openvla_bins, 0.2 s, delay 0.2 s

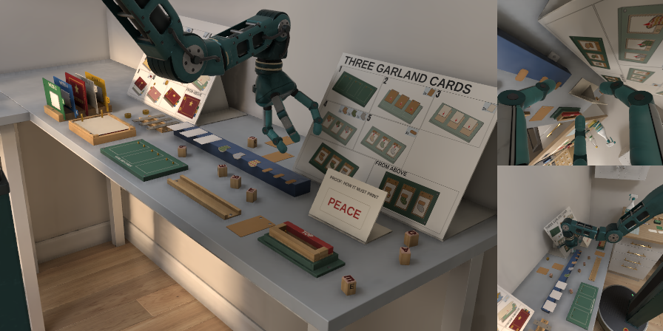R 107 -63 1299, 44 89 -12, 62 -40 -68, 77, tips 0 -52 153, 38 22 153, -38 22 153. Base. Camera 1406, 0 -92 -38

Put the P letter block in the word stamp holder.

115 118 128 158 175 125 79 128 135 126 114 120 123 142 120 123 128 128 128
